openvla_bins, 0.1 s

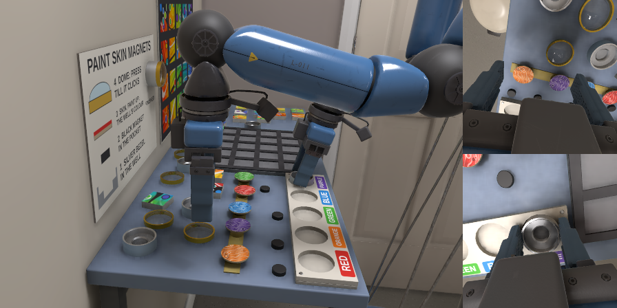R 149 44 831, -29 88 37, 9 -36 93, 50. L -41 62 576, -4 93 36, -1 -37 93, 94. Base. Camera 362, 4 -93 -36

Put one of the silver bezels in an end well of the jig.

128 128 128 128 128 128 177 128 128 128 128 128 128 255 128 128 128
